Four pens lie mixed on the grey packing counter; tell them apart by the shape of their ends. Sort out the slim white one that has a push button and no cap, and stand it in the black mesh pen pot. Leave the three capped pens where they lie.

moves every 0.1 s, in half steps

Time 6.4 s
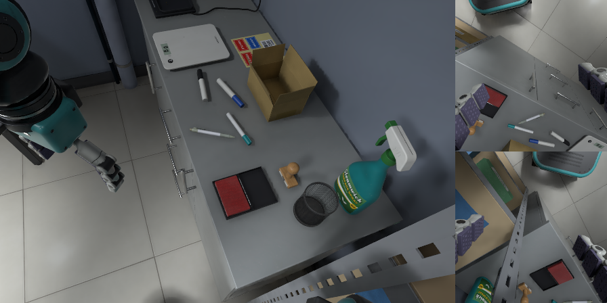C558 R530617249500600500409500541116e488499173 L451602307500600500409500541116e411500217

R500498498 L500498498500500500490
L505504507500504500500
L512512524502512500481
L526526548504524497500
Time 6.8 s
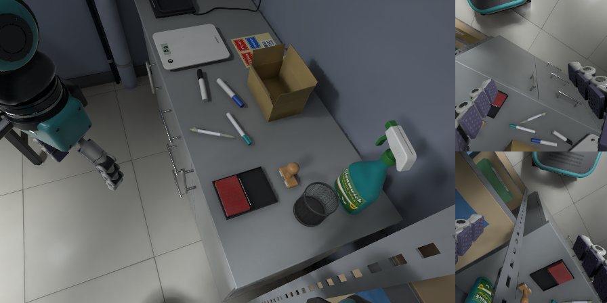C558 R530618249500600500409500541116e488499173 L452603308500600500410500543098e411500219

L539538573504534497489
L549548587506540497500
L552554595506544497490
L552554595505546495500
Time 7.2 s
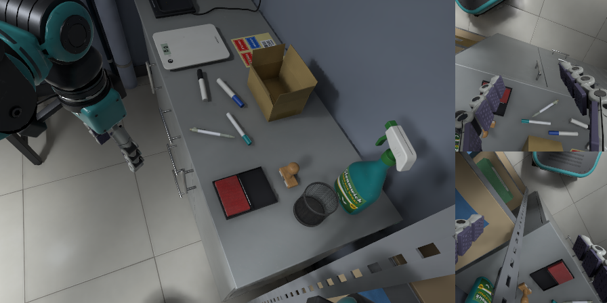C558 R530618249500600500409500541116e488499173 L461612324502600502424500564078e418504234

L552554593505546495490
L552556593505544495500
L552558593505544495490
L552560591505546493500
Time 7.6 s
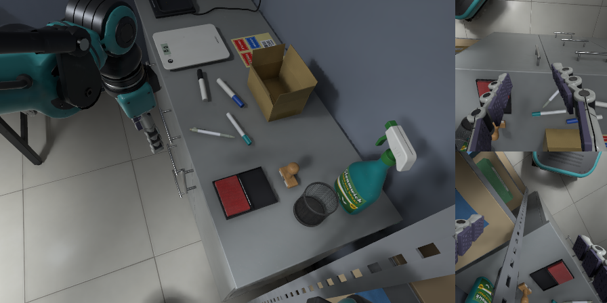C558 R530618249500600500409500541116e488499173 L469621338505600503441500581058e426512251

L550560591505546493490
R498496498 L549562589505546493500
L547564589505544493490
L547568585503544493500
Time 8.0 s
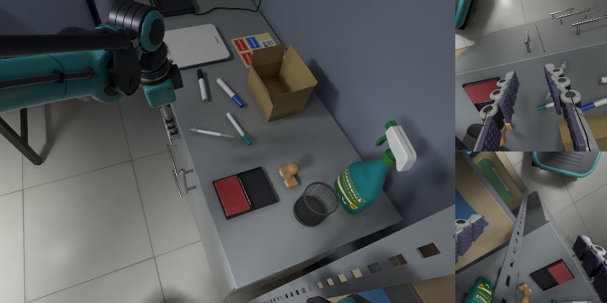C558 R530617249500600500409500541116e488499172 L478632354510599503465500594039e432525265

L546570583503544493500
L546576579503544493500
L543580576503546493500
L538584567503544493500
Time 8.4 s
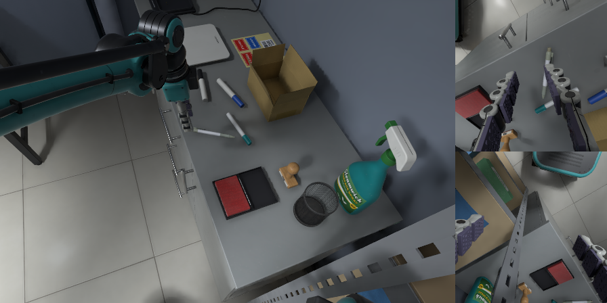C558 R530617249500600500409500541116e488499172 L486646368514599501491501600038e437543278

L529584554501540494500
L522576537501534494500
L512562520501526494500
L506540509501518496500
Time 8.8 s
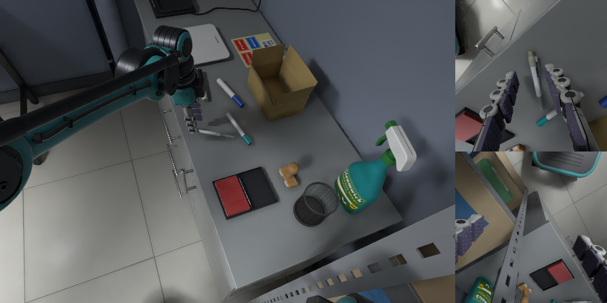C558 R530617249500600500409500541116e488499172 L490661377517599497514501599038e440561286

hold
L500504498
L500498498
hold
hold
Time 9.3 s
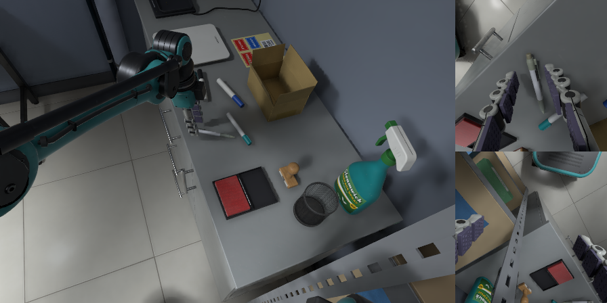C558 R530617249500600500409500541116e488499172 L490663377517598497517500599038e440564287

hold
hold
L497494496
L497492496
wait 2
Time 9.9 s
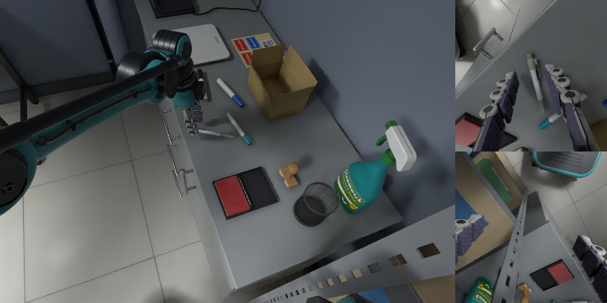C558 R530617249500600500409500541116e488499172 L490662377517598497517500599038e440563287

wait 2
L500502500
L498506500
L498510500
L496510501
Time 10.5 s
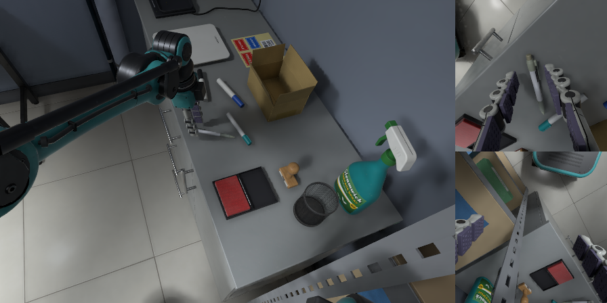C558 R530617249500600500409500541116e488499172 L490663377517598497517500599038e440565287

L496510501
L496510501
L498510498
L500510498
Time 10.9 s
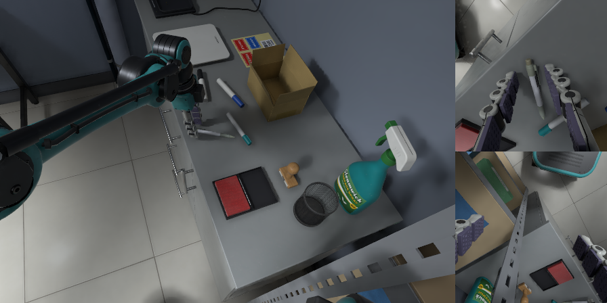C558 R530617249500600500409500541116e488499172 L490666377517598497517500599038e440566288

L500508498
L500508498
L500508498
L500508498
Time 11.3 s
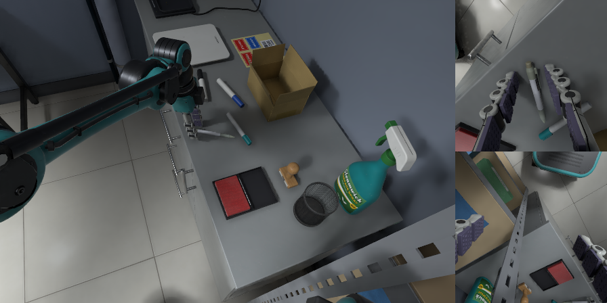C558 R530617249500600500409500541116e488499172 L490668377517598497517500599038e440568288

L500508498
L500496498
hold
hold
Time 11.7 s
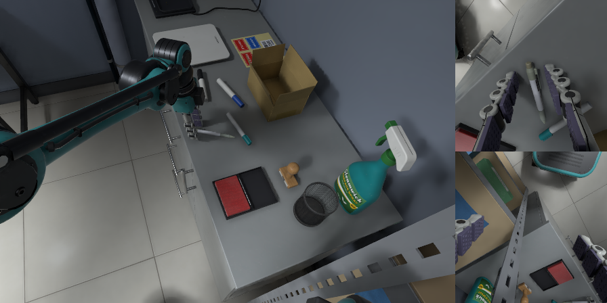C558 R530618249500600500409500541116e488499173 L490668377517598497517500599038e440568288

hold
hold
hold
L498496498500500500471
hold
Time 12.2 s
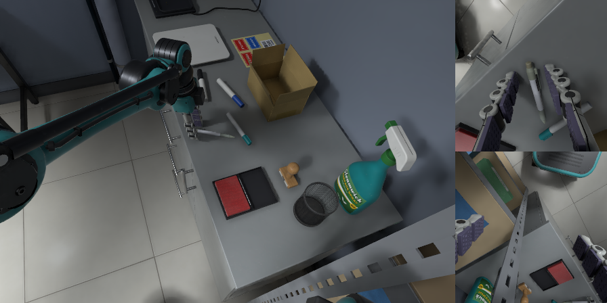C558 R530617249500600500409500541116e488499172 L490668377517598497517500599038e440568288

hold
hold
hold
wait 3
L503478491
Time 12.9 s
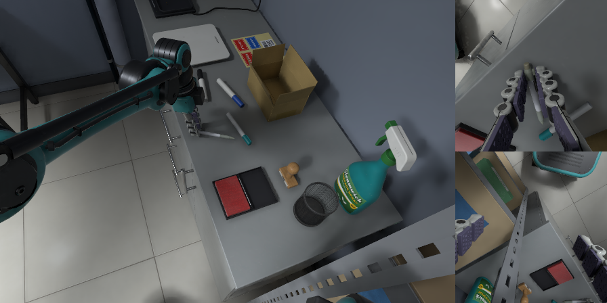C558 R530617249500600500409500541116e488499172 L490668377517598497517500599014e440568288

L507460479502498502500
L517440457503484504500
L524434435501470506500
L530438426499458506500
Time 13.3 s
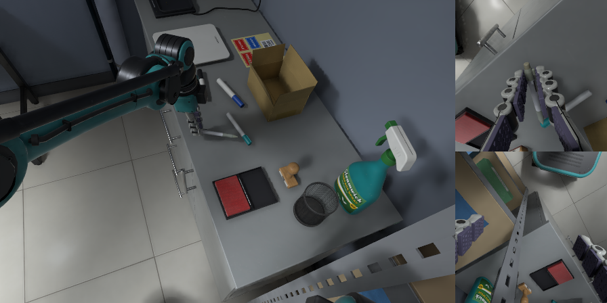C558 R530617249500600500409500541116e488499172 L491661373516599499512499599014e441556284

L530446426499454508500
L531454432497454509500
L529460434498454511500
L530462436496452511500
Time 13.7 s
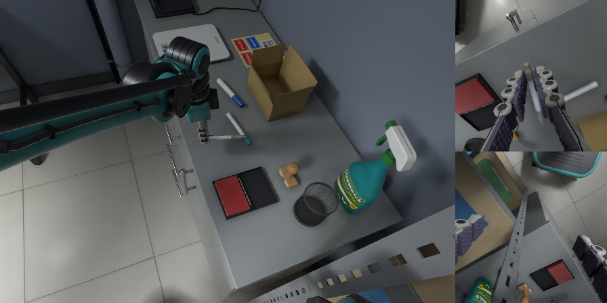C558 R530618249500600500409500541116e488499172 L497652360511599502482500598014e444544276

L530464438496452511500
L530464440496452511500
L532466440494454513500
L533468442492454513500
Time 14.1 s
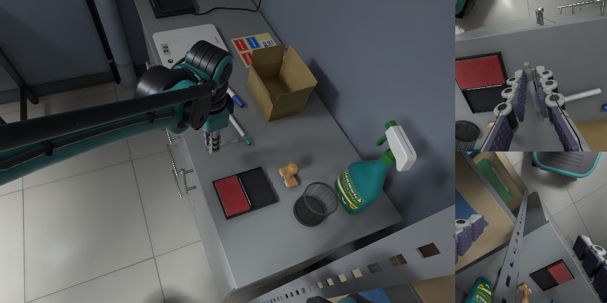C558 R530617249500600500409500541116e488499172 L503646349503600502455500589014e448538269

L533468444492454513500
L533468446490454512500
L533468446490454512500
L534468448488454512500
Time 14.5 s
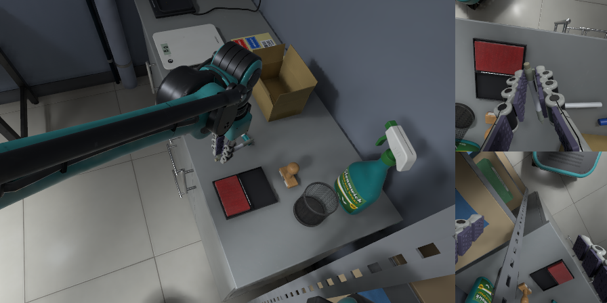C558 R530618249500600500409500541116e488499172 L509641340495600497432500573014e451537266

L536470449486456513500
L537470453484456511500
L537470453484456511500
L537470455483456509500
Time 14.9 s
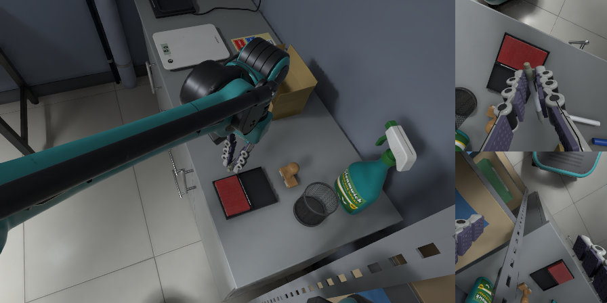C558 R530618249500600500409500541116e488499172 L515637333491599488417499556014e455540265

L537470455481456509500
L539470457479456508500
L540470459479456506500
L538470463478458504500
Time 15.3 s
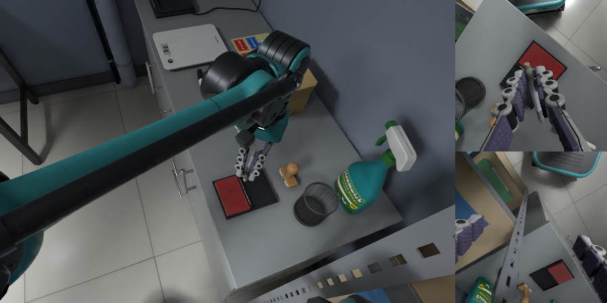C558 R530618249500600500409500541116e488499172 L522632325491596473404499529014e459544266

L539470465476458504500
L539470467476458502500
L541470469476458502500
L542470471475458498500
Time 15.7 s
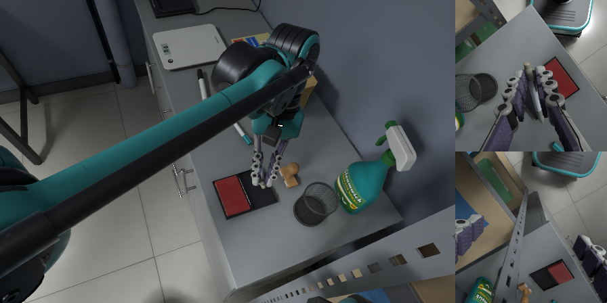C558 R530618249500600500409500541116e488499172 L530627319497591458400499505014e460550268

L542470475473458498500
L543470477473458496500
L543470481473458494500
L544470483472458492500
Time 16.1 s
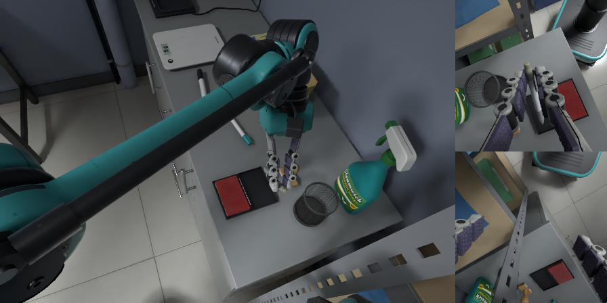C558 R530618249500600500409500541116e488499172 L537623315508585447401499483014e461554270

L544472486474458490500
L545472490474460488500
L545474492473460486500
L544474497475460486500
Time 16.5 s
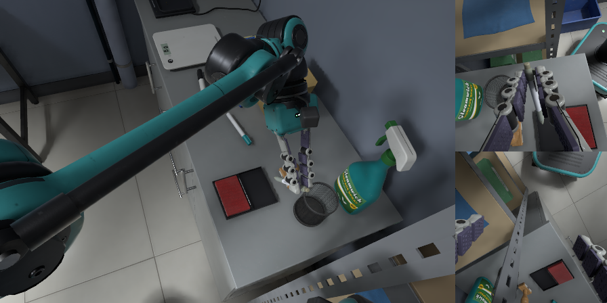C558 R530618249500600500409500541116e488499172 L546618313528573438410499457014e459555271

L544476499475460484500
L545476503477460482500
L545478505476460480500
L544478509476462480500
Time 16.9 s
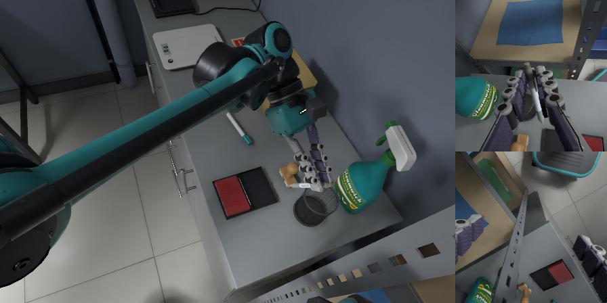C558 R530618249500600500409500541116e488499172 L553615313547562437420499440014e457552272

L544480511478462477500
L544484511480462477500
L546488510482462475500
L543492505482464477500
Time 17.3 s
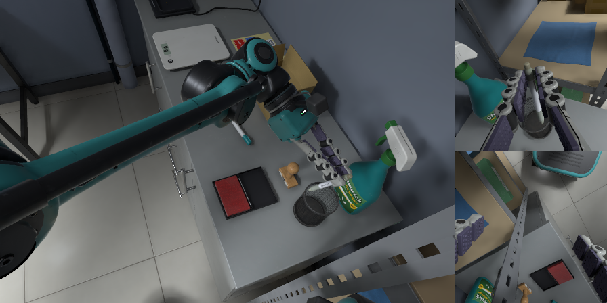C558 R530618249500600500409500541116e488499172 L562613315570545444438500422014e456550272

L539496502484468476500
L530502497489474482500
L521504494493480485500
L511502494496488490500
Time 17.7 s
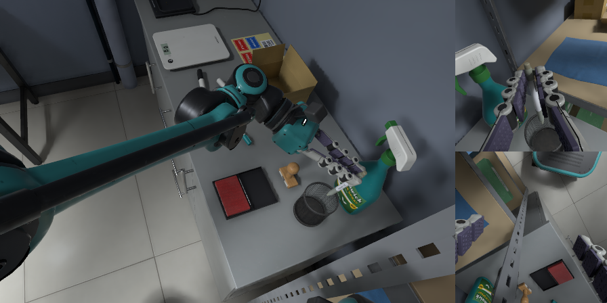C558 R530618249500600500409500541116e488499172 L568613316583532454451500413014e456549271

hold
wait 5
L496496499
hold
hold
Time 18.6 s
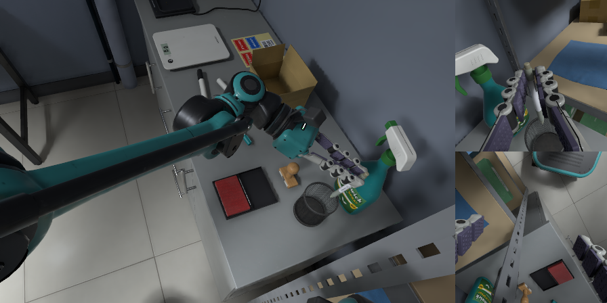C558 R530618249500600500409500541116e488499172 L569613315585530456454500411014e456548270

L498512500
L500530502500498500500
L501560504
L498582502
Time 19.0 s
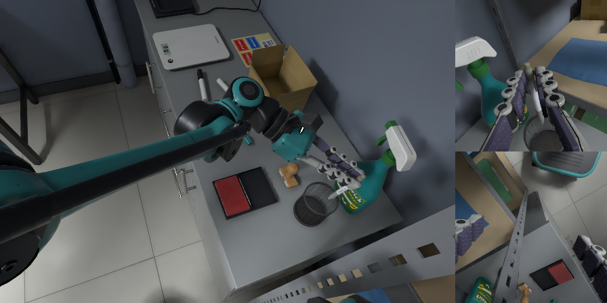C558 R530617249500600500409500541116e488499172 L569617315585530456454500411014e457551271

L498596500
L498598498
L498586498
L498570498
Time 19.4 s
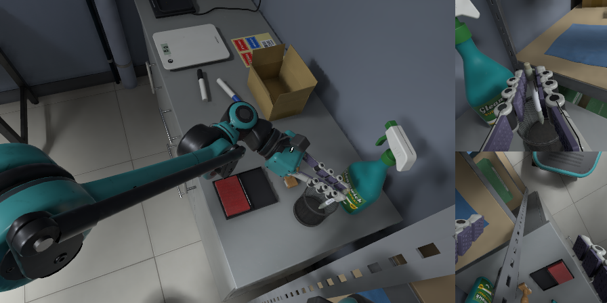C558 R530618249500600500409500541116e488499172 L569635316585529456454500411014e460563275

L498548498
L498530498
hold
hold
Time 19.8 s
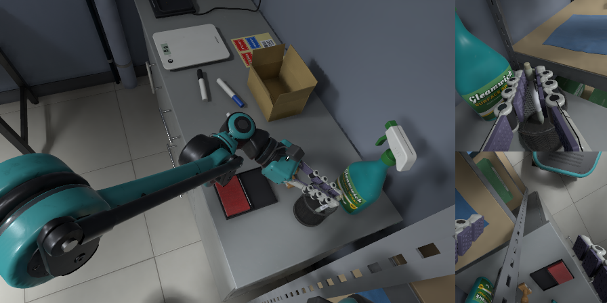C558 R530617249500600500409500541116e488499172 L569642316585530456454500411014e461568276

L498498498
hold
hold
L498496498500500500518
hold
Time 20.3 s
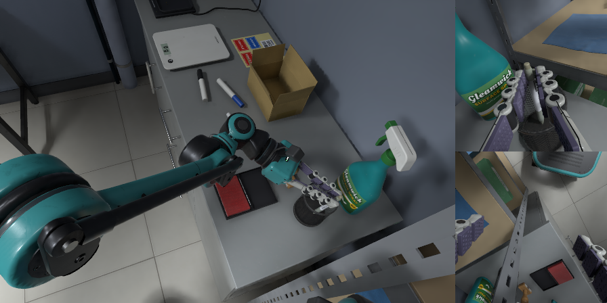C558 R530618249500600500409500541116e488499172 L569642316585530456454500411015e461568276

hold
hold
L492490501
L483480507
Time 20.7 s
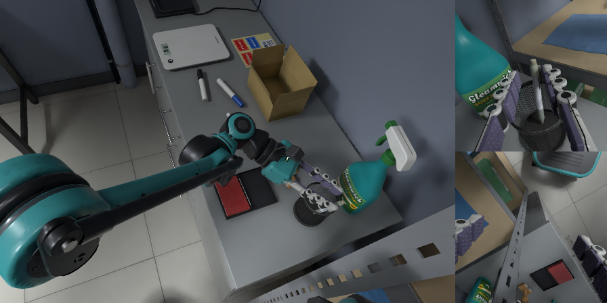C558 R530618249500600500409500541116e488499172 L569642316585530456454500411032e461568276

L466462516
L451444522
L440428528500500500523
L432416532
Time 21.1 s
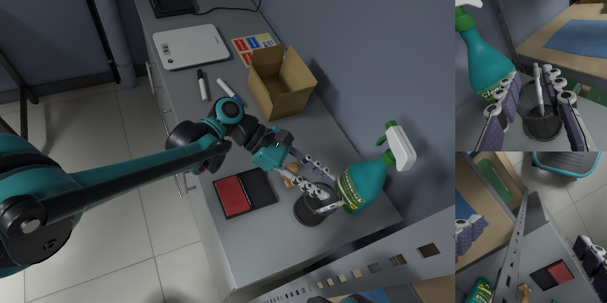C558 R530618249500600500409500541116e488499172 L561633320585530457455500411032e457561276

L433408534500502500540
L435404533500500500540
L443412526500500500540
L455426520500500498540
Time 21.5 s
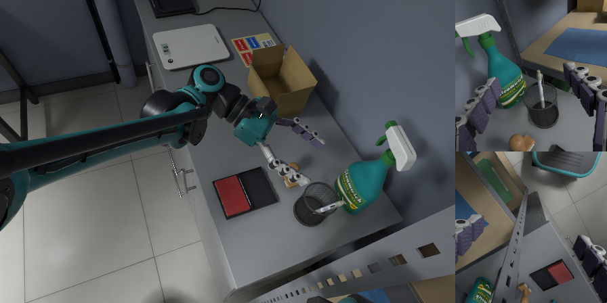C558 R530618249500600500409500541116e488499172 L551619325585531457455500411087e449549276

L471450511
L485472507
hold
hold
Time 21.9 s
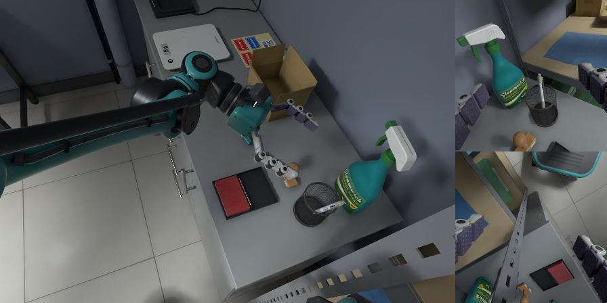C558 R530618249500600500409500541116e488499172 L548613327585530457454500411116e447546275

hold
hold
hold
hold
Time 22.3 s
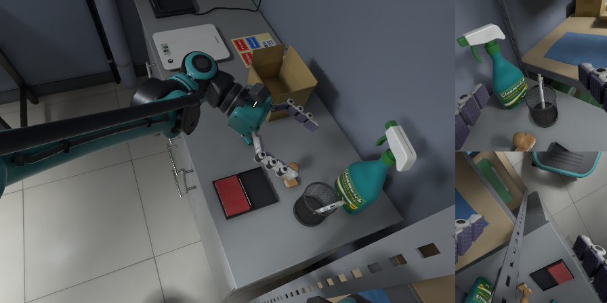C558 R530617249500600500409500541116e488499172 L548613327585530456454500411116e447546275

hold
hold
hold
hold
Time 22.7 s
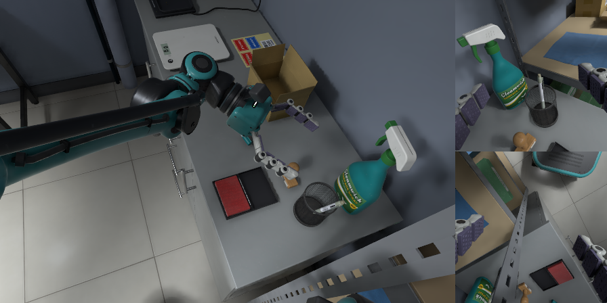C558 R530617249500600500409500541116e488499172 L548613327585530456454500411116e447546275

done
